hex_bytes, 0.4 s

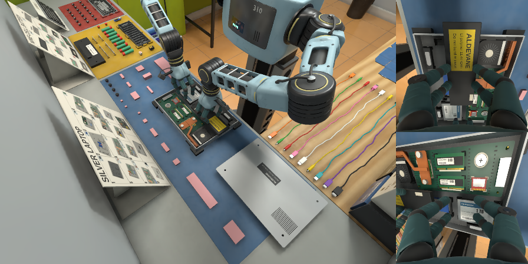R -70 681 652, 18 95 -24, -57 31 76, 41, tips 19 -29 131, 19 29 132, -19 29 131, -19 -29 131. L 33 677 523, -1 100 -1, -79 -1 -61, 37, tips 19 26 131, 19 -27 131, -19 -27 131, -19 26 131. Base. Camera 750, -2 84 55, 100 2 0

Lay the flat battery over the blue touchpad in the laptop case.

8008057FF800800800A0880080080080080080080080080080080080072C73A8BA800800800CCB800800800800800800800800800800800800800800800
